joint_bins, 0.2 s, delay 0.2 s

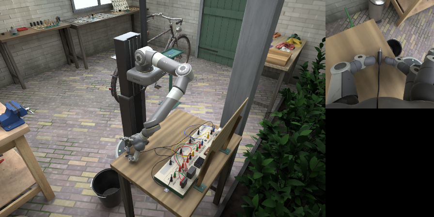R joints 7 87 -60 93 41 44 129, 303 -529 9, -43 -37 -82, -78 60 14, 21, tips 0 -23 157, 30 125 157, 0 21 160, -30 125 157. Torso joints 890. Base. Camera 973 -1177 1039, -43 68 -59, 84 54 1

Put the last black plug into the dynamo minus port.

128 128 128 128 128 128 128 17 128 129 128 128 128 128 128 127 128 128 128 128 128 128 128 128
